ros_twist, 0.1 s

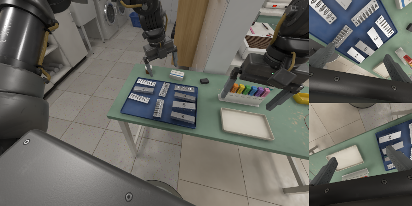R 439 -126 292, 0 0 -100, 0 100 0, 110. L 579 173 221, 9 -22 -97, 66 -72 22, 110. Camera 121 29 565, 58 24 -78, 38 -93 0

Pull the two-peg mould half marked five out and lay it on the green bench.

right_twist: {linear: {x: 0.000, y: 0.000, z: 0.000}, angular: {x: 0.00, y: 0.00, z: 0.00}}
right_gripper: {position: 0.110}
left_twist: {linear: {x: -0.006, y: -0.104, z: -0.031}, angular: {x: -0.03, y: -0.50, z: -1.48}}
left_gripper: {position: 0.110}
